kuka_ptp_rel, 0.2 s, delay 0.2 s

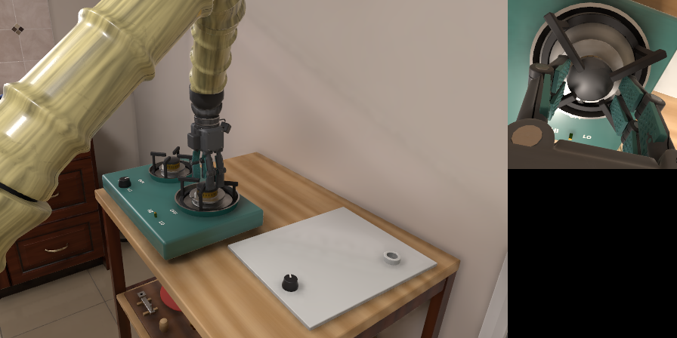R joints 133 9 34 98 -40 -51 65, 749 -13 134, -1 -1 -100, -30 -95 1, 61. Torso joints 649. Camera 19 -689 602, 74 53 -40, 60 -80 3

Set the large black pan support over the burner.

PTP_REL {A1 -0.13, A2 -0.14, A3 -0.05, A4 -0.02, A5 0.03, A6 0.17, A7 0.03}
GRIP(81.9)
